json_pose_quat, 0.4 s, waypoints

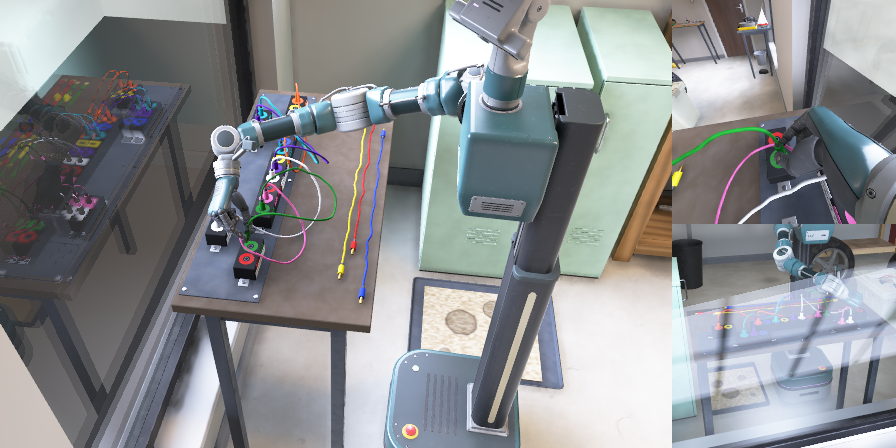R 578 46 87, -57 28 -77, 43 90 1, 2, tips 14 35 124, 16 59 125, 6 45 63, -10 43 56, -22 42 51. Base. Camera 196 1061 1120, 12 -72 -69, -99 -16 0
{"arm": {"position": [0.578, 0.046, 0.087], "rotation": [0.328, -0.204, -0.919, -0.078], "gripper": 0.002, "thumb": [0.014, 0.035, 0.124], "index": [0.016, 0.059, 0.125], "middle": [0.006, 0.045, 0.063], "ring": [-0.010, 0.043, 0.056], "little": [-0.022, 0.042, 0.051]}, "base": [0.000, 0.000, 0.000]}

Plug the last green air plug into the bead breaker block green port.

{"arm": {"position": [0.574, 0.046, 0.081], "rotation": [0.412, -0.199, -0.886, -0.080], "gripper": 0.000, "thumb": [0.015, 0.046, 0.120], "index": [0.017, 0.049, 0.122], "ring": [-0.010, 0.044, 0.055], "little": [-0.021, 0.042, 0.051]}}
